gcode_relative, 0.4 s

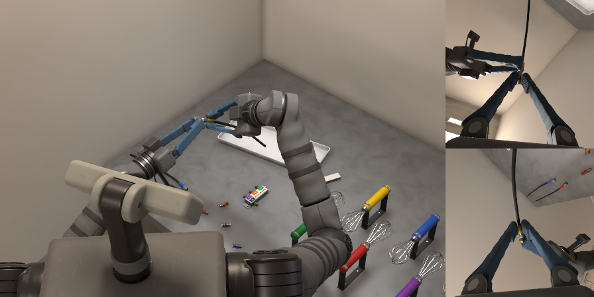R 663 -140 273, 53 65 -55, -77 9 -64, 9. L 643 -99 284, 68 -72 15, 72 60 -36, 8. Camera -781 -170 1515, 73 0 -68, -3 -100 -4

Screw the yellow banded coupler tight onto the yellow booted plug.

T1 G91 G1 X0.0 Y0.0 Z0.0 A0.0 B0.0 C0.0 S0.0
T2 G91 G1 X1.0 Y-1.9 Z-2.0 A0.0 B0.0 C0.0 S0.1
